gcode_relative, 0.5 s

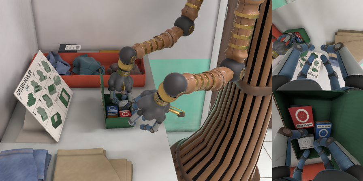R 603 76 56, 20 -10 -98, 72 -66 21, 43, tips 0 -60 179, 0 -8 168, -8 3 170, -60 1 179. L 517 418 197, 36 -43 -83, -46 69 -56, 37, tips 0 29 179, 28 0 179, 0 -28 179, -28 0 179. Base. Camera 628 1433 976, -8 -84 -53, -100 8 2

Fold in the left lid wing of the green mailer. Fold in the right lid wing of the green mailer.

T1 G91 G1 X-7.7 Y-31.4 Z67.7 A3.0 B0.7 C10.6 S28.2
T1 M100 (ring) -0.3 -1.0 0.0
T2 G91 G1 X0.0 Y0.3 Z-0.2 A0.0 B0.0 C0.0 S37.7
